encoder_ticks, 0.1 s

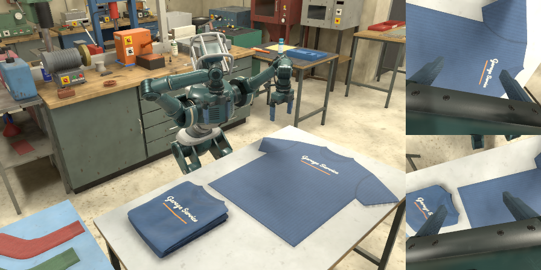R joints 156 45 -121 103 -44 102 -130, 351 -225 1102, 0 0 -100, 0 100 0, 110. L joints 132 15 -109 71 -50 97 -128, 476 66 1066, 0 0 -100, 0 100 0, 110. Torso joints 252. Base. Camera 1367 -1051 1724, -71 52 -48, 61 79 -4
3828,2562,673,3215,1550,3206,564,110,3546,2217,804,2861,1478,3152,593,110,252,0,0,2048

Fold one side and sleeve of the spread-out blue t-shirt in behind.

3802,2569,693,3205,1529,3215,630,110,3554,2231,787,2874,1481,3144,651,110,252,0,0,2048
